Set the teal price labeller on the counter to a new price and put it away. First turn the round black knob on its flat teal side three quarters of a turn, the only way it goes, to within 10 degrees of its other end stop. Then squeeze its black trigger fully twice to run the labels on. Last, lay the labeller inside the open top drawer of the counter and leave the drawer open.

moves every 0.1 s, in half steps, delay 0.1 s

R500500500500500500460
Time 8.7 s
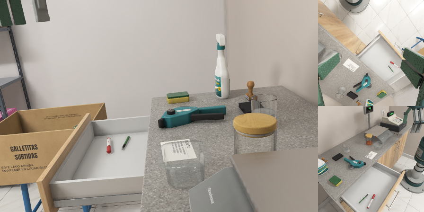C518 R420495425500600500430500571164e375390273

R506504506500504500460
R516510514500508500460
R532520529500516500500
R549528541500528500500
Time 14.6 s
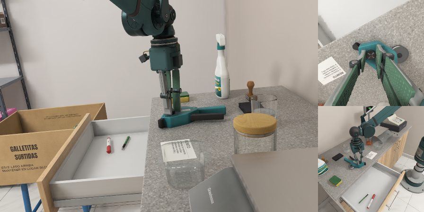C518 R499574492500600500539500592027e427433366

R500500500500406500500
R500500500500406500500
R500500500500406500500
R500500500500408500500
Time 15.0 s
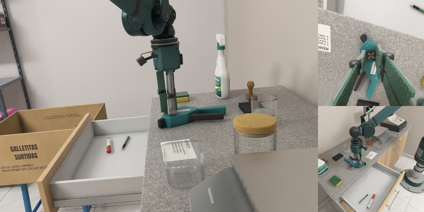C518 R499575492500600500467500595027e427433366

R500500500501408498500
R500500500500406500500
R500500500500406500500
R500500500500406500500
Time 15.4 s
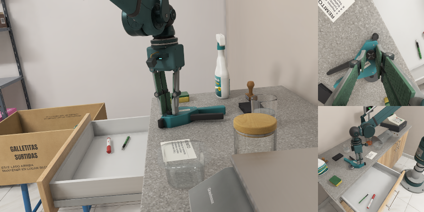C518 R499575491500600500418500557027e427433366

R500500500500406500500
R499500502501406498500
R499500502500406500500
R500500500500406500500
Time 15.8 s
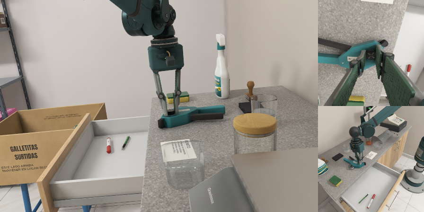C518 R499575492500600500402500479027e427433366

R500500500500408500500
R500500500500408500500
R500500500500406500500
R500500500500406500500
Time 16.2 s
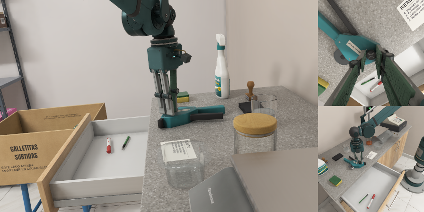C518 R499575492500600500441500420027e427433366

R500500500500406500500
R500500500500406500500
R500500500500406500500
R500500500500408500500
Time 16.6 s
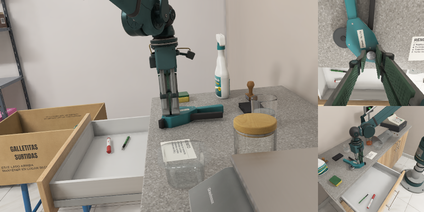C518 R499575492500600500500500400027e427433366

R500500500500414500500
R500500500500432500500
R500500500500456500500
R500500500500478500500
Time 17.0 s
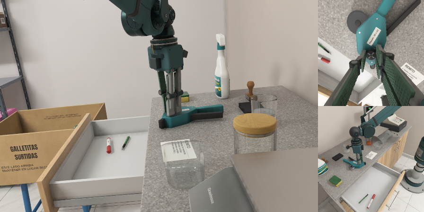C518 R499575492500600500567500426027e427433366

hold
hold
R500500500500500500514
hold
hold
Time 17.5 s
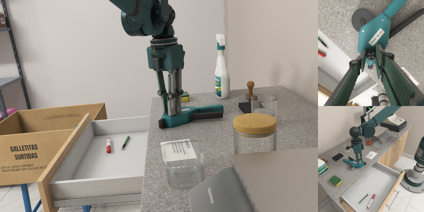C518 R499575492500600500574500432027e427433366

hold
hold
hold
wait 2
R502488501500502500540
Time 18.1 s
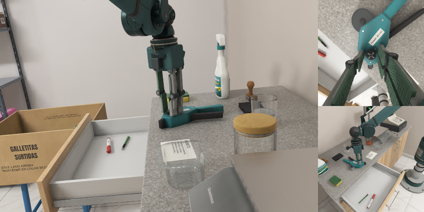C518 R499575492500600500574500432041e427433366

R506476500500506500540
R522470504500516500540
R542474508500524500540
R562484511500530500540
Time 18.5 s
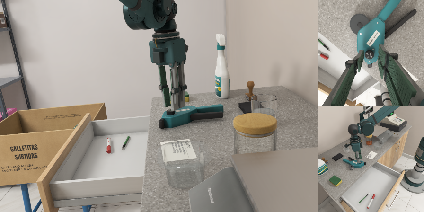C518 R503569492500600500568500426042e427433365

R572494513502534501540
R576502514502534501540
R574502514501534498530
R576502514501536498500
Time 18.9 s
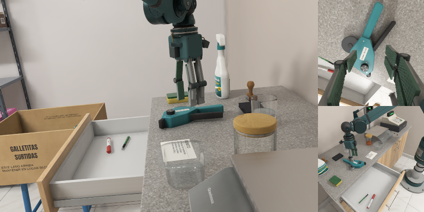C518 R518568495499600499547500412081e435440368

R574502514503534499500
R568510512503532497500
R556520509501528496500
R535524508501518496500
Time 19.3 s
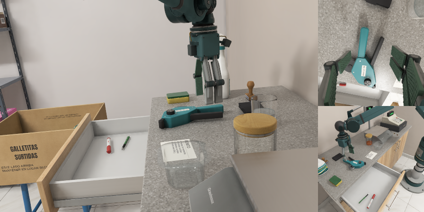C518 R533569498499600499523500403112e444449372

R516524503501510496500
hold
R502506501
hold
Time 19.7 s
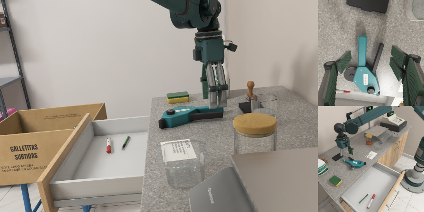C518 R537573498500600500516500401112e446453373

hold
R500510500
R502522501
R504536501500502500500
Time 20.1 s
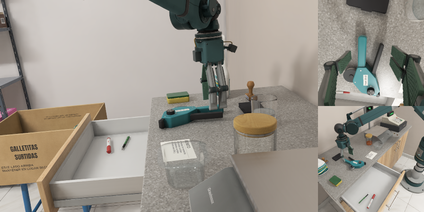C518 R537575498500600500516500401112e446454373

R502542501
R500538500
R500528500
R500514500
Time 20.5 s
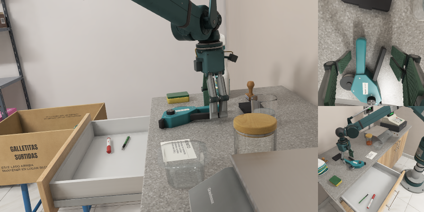C518 R537583499500600500516500401112e448457375

hold
hold
hold
R500500500500500500460
R500500500500500500460
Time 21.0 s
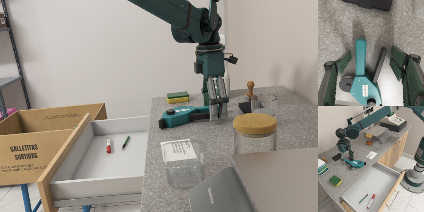C518 R537584499500600500516500401112e448458375

R500500500500500500460
R500500500500500500460
R500500500500500500460
R500500500500500500490
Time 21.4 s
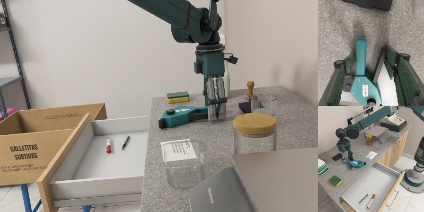C518 R537584499500600500516500401073e448457375

R500502500500500500490
R500502500500500500490
R501502498500500500490
R501502498500498500490
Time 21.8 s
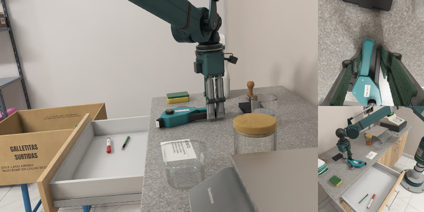C518 R537584499500600500515500401053e448457375

R500502500499498502490
R500502500499500502490
R500502500500500500490
R500500500501500498490
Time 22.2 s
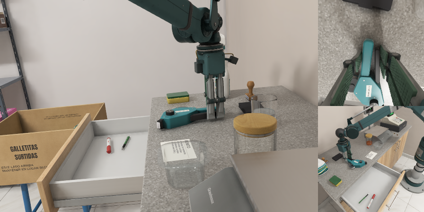C518 R537584499499600500516500401049e448458375

R500502500500500500490
hold
hold
R500500500
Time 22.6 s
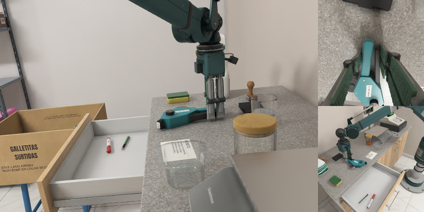C518 R537584499499600500516500401049e448458375

hold
hold
R500502500500500500540
R500502500500500500540
